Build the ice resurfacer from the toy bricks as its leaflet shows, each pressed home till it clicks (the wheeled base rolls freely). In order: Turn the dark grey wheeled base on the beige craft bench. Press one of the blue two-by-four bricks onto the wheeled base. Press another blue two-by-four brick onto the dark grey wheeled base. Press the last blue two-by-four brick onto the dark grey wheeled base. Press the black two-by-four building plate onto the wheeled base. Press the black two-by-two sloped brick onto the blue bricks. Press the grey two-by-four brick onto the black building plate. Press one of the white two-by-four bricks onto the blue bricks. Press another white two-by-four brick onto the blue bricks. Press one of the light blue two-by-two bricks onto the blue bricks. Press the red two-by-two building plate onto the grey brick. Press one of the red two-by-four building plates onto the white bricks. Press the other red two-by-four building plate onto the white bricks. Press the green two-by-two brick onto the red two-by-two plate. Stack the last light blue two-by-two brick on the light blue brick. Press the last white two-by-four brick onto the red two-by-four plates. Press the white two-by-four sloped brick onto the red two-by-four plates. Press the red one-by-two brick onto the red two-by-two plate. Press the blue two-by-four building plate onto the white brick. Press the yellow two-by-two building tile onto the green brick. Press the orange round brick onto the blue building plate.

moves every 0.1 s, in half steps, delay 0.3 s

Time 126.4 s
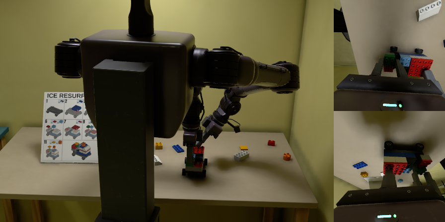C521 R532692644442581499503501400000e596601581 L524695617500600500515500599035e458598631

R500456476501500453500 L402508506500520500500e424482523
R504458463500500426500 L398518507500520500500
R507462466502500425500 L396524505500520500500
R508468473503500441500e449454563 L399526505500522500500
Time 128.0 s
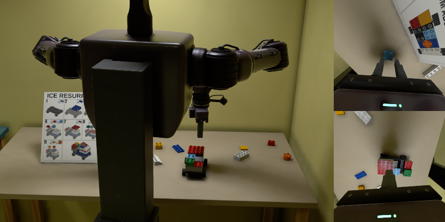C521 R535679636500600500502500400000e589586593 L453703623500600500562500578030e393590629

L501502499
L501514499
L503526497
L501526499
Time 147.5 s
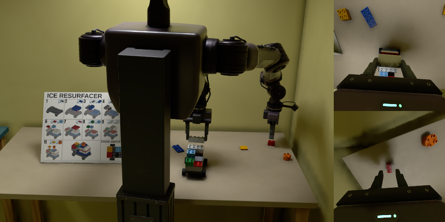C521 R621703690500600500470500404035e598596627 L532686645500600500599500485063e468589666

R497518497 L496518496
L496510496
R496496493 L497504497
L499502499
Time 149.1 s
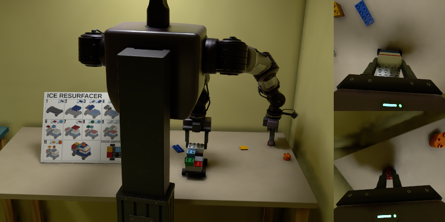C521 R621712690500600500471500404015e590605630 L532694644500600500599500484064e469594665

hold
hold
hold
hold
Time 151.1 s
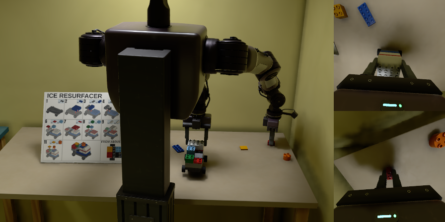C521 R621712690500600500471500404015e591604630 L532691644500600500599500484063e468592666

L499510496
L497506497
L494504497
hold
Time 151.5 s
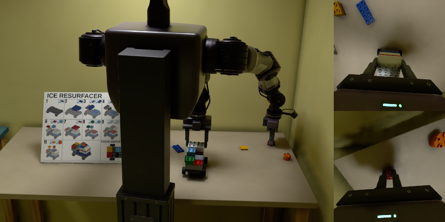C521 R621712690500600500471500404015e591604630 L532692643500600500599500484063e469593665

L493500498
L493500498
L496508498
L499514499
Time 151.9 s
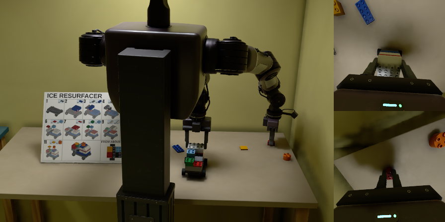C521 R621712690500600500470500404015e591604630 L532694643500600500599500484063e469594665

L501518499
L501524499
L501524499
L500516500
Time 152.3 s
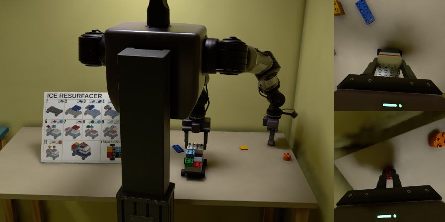C521 R621712690500600500471500404015e591604630 L531695643500600500599500484064e469594665

L500502497
L500490497
L500488497
hold
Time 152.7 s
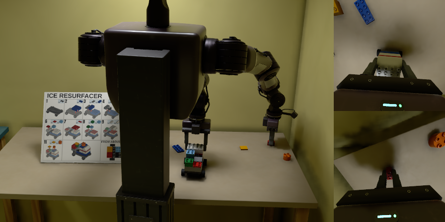C521 R621712690500600500470500404015e591604630 L531696643500600500599500484064e469595665

hold
hold
hold
L497506500
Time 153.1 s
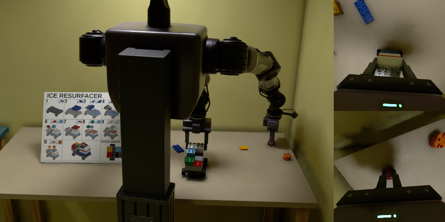C521 R621712690500600500470500404015e591604630 L532695643500600500599500484064e469595665

L499516499
L499516499
L497516497
hold
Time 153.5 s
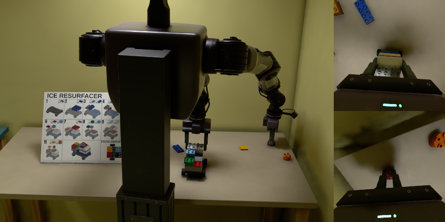C521 R621712690500600500470500404015e591604630 L532696643500600500599500484064e469595665

L499514499
L499502499
L497490497
L497488497
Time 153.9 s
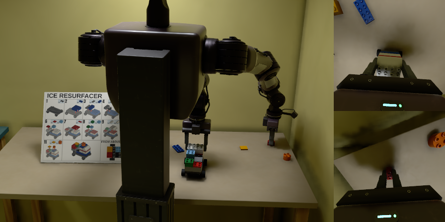C521 R621712690500600500470500404015e591604630 L532696643500600500599500484064e469596665

L497490497
hold
hold
hold
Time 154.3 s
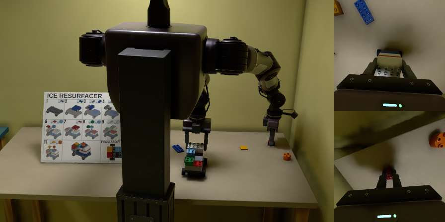C521 R621712690500600500470500404015e591604630 L532695643500600500599500484064e469595665

L499488499
L499480499
hold
L497494497
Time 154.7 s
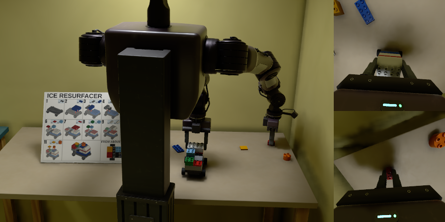C521 R621712690500600500470500404015e591604630 L532695643500600500599500484064e469595665

hold
hold
hold
L499506499
L497514497
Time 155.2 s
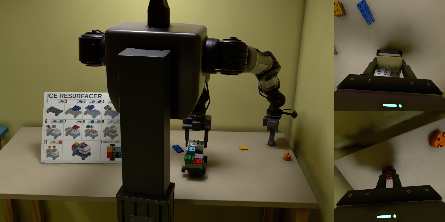C521 R621712690500600500471500404015e591604630 L532692643500600500599500484064e469594665

L497516497
L496512498
L497506500
L497502500
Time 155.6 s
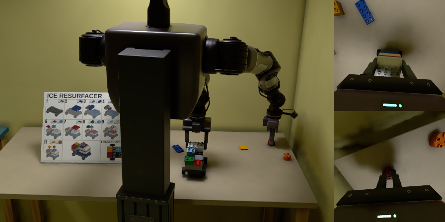C521 R621712690500600500470500404015e591604630 L532694643500600500599500484064e469595665

hold
L497500497499500499500
hold
hold
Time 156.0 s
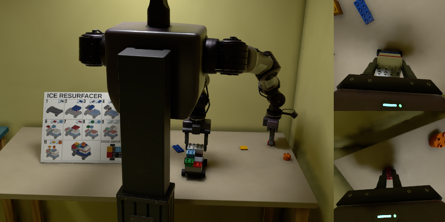C521 R621712690500600500470500404015e591604630 L532696643500600500599500484064e469596665

L499500499
hold
L499500499500500500510
L499498499499500499504
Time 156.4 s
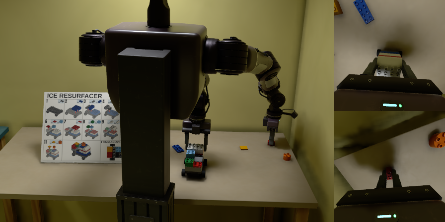C521 R621712690500600500470500404015e591604630 L532696643500600500599500484064e469596665

L499498499499500499510
hold
L497498497
hold
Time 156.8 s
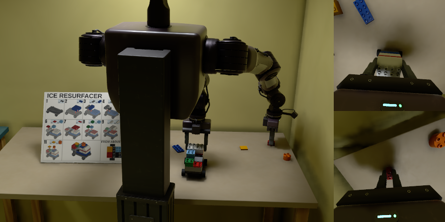C521 R621712690500600500471500404015e591604630 L532696643500600500599500484064e469596665

hold
hold
R492486488 L499484499
R481468479 L499458499e500472506
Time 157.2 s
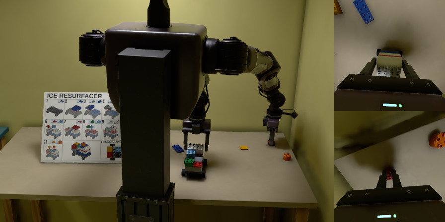C521 R621712690500600500471500404015e591604630 L532696643500600499599500484074e469596665

R462462464 L496440498497494500460
R441470448500498500500e563470448 L493436495489484502460e485462511
R426478437500496500500 L490446495477472502460e474468513
R417480433499496501500 L492472494462452497460e453504516
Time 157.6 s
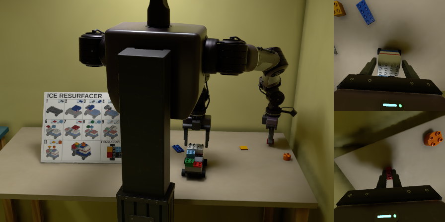C521 R619708688500600500470500405015e597599627 L532690643500600499599500485074e468593666

R412482431499496501500 L492494491449436495460
R411482429500496500500 L495506494445430488460
R413484425499494501500 L497512494451434482500
R414482427499496501500 L499514496463448483500
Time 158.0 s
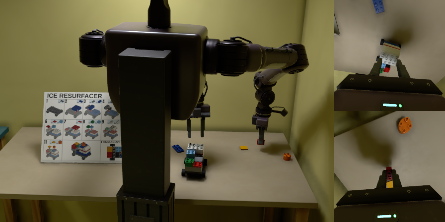C521 R603703674500600501472501404015e611593614 L531681641504597477599499514035e461588669

R416482425500496500500 L500518497477466486500
R416484425500496500500 L500518497490484492500
R417484427499496501500e500498500 L500514497
R418484428499496501500 L500514500
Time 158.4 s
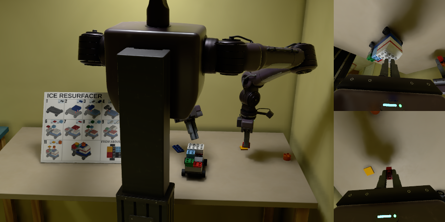C521 R584700659500600501475501403015e616591605 L530684641530584454583500556000e440603669

R417484430499496501500 L497512500
R414484427499496501500 L496506498
R414482430500496500500
R414482430500496500500e472508547
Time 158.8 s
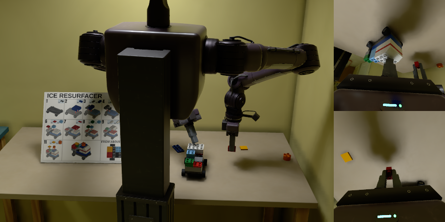C521 R566696643500600500478500402015e617590602 L531687641534582453581500559000e437607668

R417484430499496499500e462508562
R417484430499496499500e455518566
R422486433500496500500e448526561
R437490446e447524554
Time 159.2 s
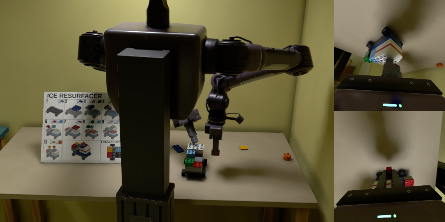C521 R548693627500600501481501402015e614593608 L531687641534582453581500559000e437607668

R455496460e453510546
R477498481e473498527
R493498495499498501500
hold
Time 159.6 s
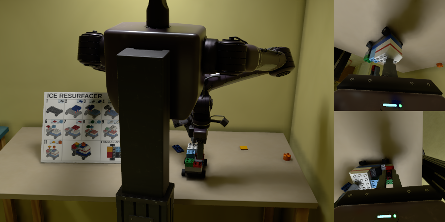C521 R532690614500600501483501401015e602598622 L531687641534581453581499559000e437607668

R501500499500500500500
hold
hold
hold
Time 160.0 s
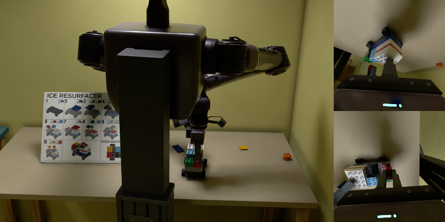C521 R531690613500600500484500401015e599598625 L531687641534582453581500559000e437607668

R499498499
hold
R501500501
hold
R500500500
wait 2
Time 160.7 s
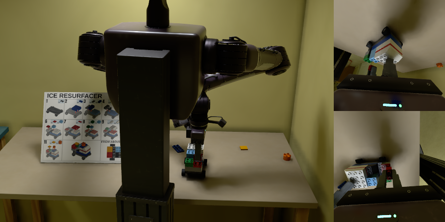C521 R531690613500600500484500401015e599598625 L531687641534582453581500559000e437607668

R500508500
R500514500
R500514500
R499512499
R496510498
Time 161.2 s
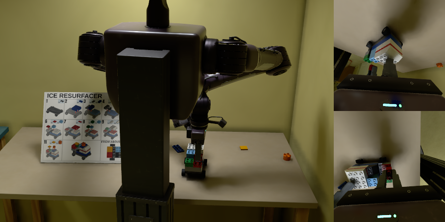C521 R531691613500600500484500401015e600598625 L531687641534582453581499559000e437607668

R494508500
R494504500
R497502500
R499502501
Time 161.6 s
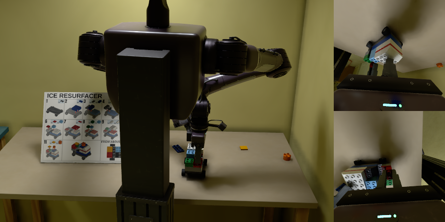C521 R531694613500600500484500401015e600600624 L531687641534582453581500559000e437607668

R500500503
R498500504
R498500504
R500502500
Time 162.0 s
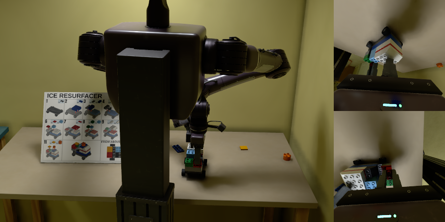C521 R531695613500600500484500401015e599600625 L531687641534582453581500559000e437607668

R500504497
R499508496
R499514493
hold
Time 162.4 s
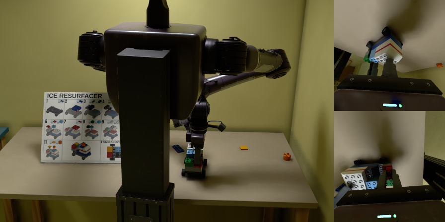C521 R531695614500600500484500401015e599600624 L531687641534582453581499559000e437607668

hold
R500504503
R500502503
R501500501
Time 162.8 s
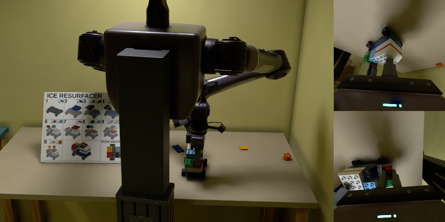C521 R531696613500600499484499401015e599601624 L531687641535582454581499559000e437607668

hold
hold
hold
R500492500
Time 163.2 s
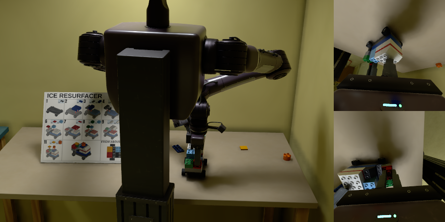C521 R531696613500600499484499401015e600601624 L531687641535582454581499559000e436607668

R500484500
R500486500
hold
hold
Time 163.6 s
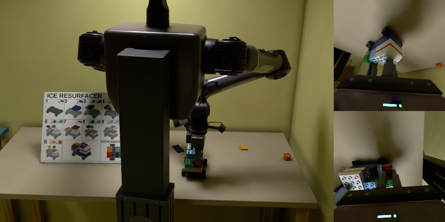C521 R531695613500600500484500401015e600601624 L531687641535582454581499559000e436607668

hold
hold
R497496497
R499492501
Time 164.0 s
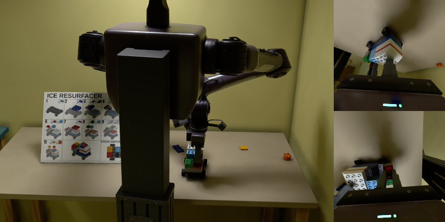C521 R531694613500600500484500401015e600600624 L531687641534582453581499559000e436607668

R505496512
R511500517
R508506515
R501508504
R499508499
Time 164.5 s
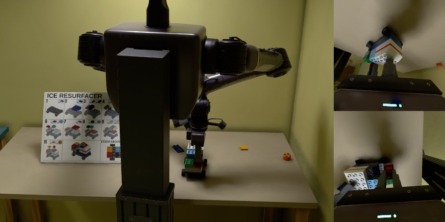C521 R531693614500600500484500401015e600599624 L531687641534582453581499559000e437607668

R500508500
R500506500
R499508501
R499512501
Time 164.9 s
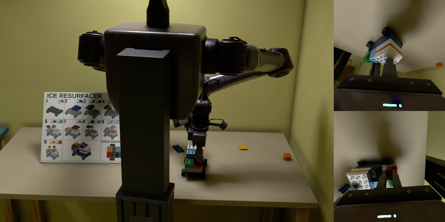C521 R533695617500600500484500401015e601599623 L531687641534582453581500559000e437607668

R500514500
hold
hold
R499504496
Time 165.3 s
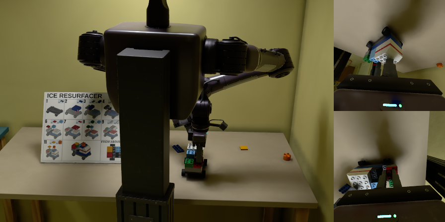C521 R533695617500600500484500401015e602599623 L531687641534582453581500559000e437607668

R499496496
R499488496
R497482494
R494480484
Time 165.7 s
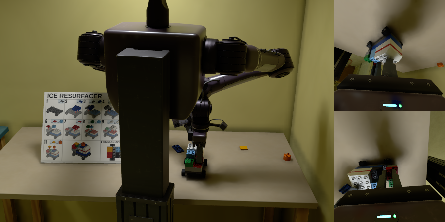C521 R533695617500600500484500401015e602599623 L531687641534581453581500559000e437607667

R490480474e490492512
R492486480
hold
hold
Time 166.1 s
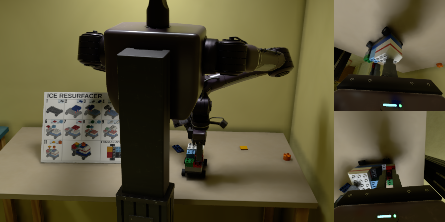C521 R533692616500600500484500401015e601598623 L531687641534582453581500559000e437607668

hold
hold
hold
hold
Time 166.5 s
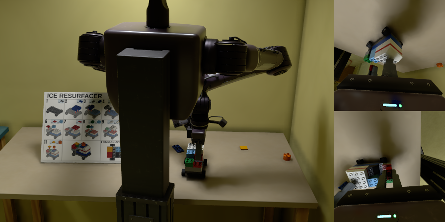C521 R532690613500600500484500401015e600598625 L531687641534582453581500559000e437607668

R497500497
hold
R499500499
hold
R499502499
R499508499
R500514497
R499514499
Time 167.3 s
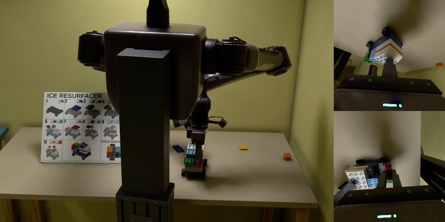C521 R532691613500600500484500401015e600598625 L531687641534582453581500559000e436607668

R497512500
R494510500
R493508498
hold
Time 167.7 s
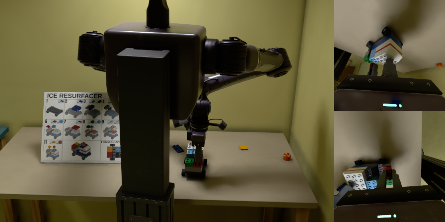C521 R532693613500600500484500401015e600599624 L531687641534582453581500559000e436607668

R499502499
hold
R499502501
hold
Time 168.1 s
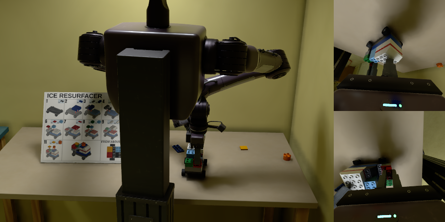C521 R531695613500600500484500401015e599601625 L531687641534582453581500559000e436607668

R500502503
hold
R500502503
R499500501
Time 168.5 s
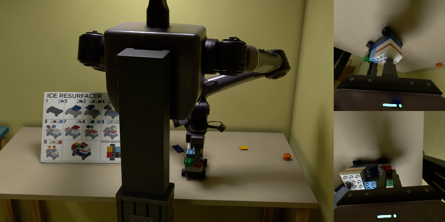C521 R531695613500600500484500401015e599601625 L531687641534582454581499559000e437607668

hold
hold
hold
hold
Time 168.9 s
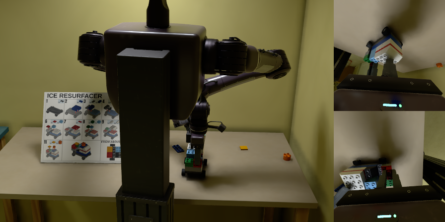C521 R531696614500600500484500401015e599601624 L531687641534582454581499559000e436607668

R499502501
R500506500
R499510499
R499512499
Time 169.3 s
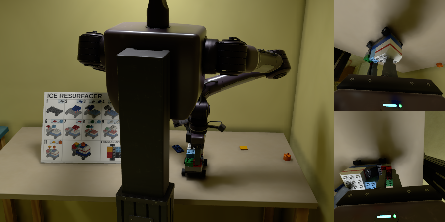C521 R531696614500600500484500401015e599601624 L531687641534582454581499559000e436607668

R500510500
hold
R499506499
R500502497
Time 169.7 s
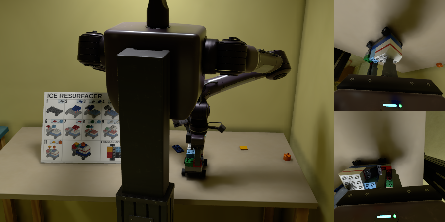C521 R531696614500600500484500401015e599601624 L531687641535582454581499559000e436607668

hold
hold
R500500497500500500510
hold
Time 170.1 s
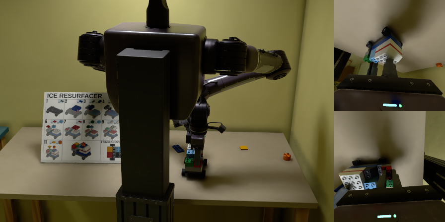C521 R531696614500600500484500401015e600601624 L531687641535582454581499559000e436607668

hold
hold
hold
R499494499 L496504498
